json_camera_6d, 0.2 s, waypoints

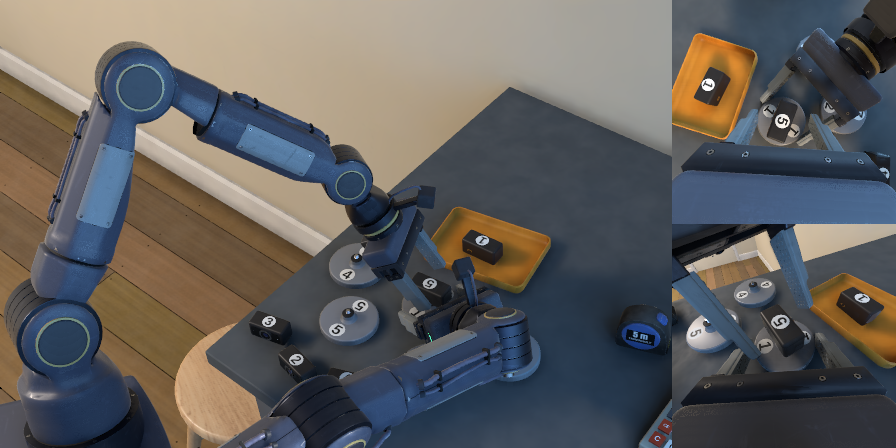R 147 121 1669, -32 -14 94, 89 -38 25, 89. L 136 85 1642, 56 68 47, -32 70 -64, 73. Camera 2162, -11 -70 -70
{"right": {"position": [0.147, 0.121, 1.669], "rotation": [-0.325, -0.912, -0.248, 0.889, -0.385, 0.249], "gripper": 0.089}, "left": {"position": [0.136, 0.085, 1.642], "rotation": [0.767, -0.213, -0.606, -0.315, 0.697, -0.644], "gripper": 0.073}}

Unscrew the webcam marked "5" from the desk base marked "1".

{"right": {"position": [0.147, 0.121, 1.669], "rotation": [-0.328, -0.911, -0.251, 0.888, -0.388, 0.248], "gripper": 0.073}, "left": {"position": [0.137, 0.086, 1.643], "rotation": [0.602, 0.001, -0.798, -0.650, 0.581, -0.490], "gripper": 0.073}}
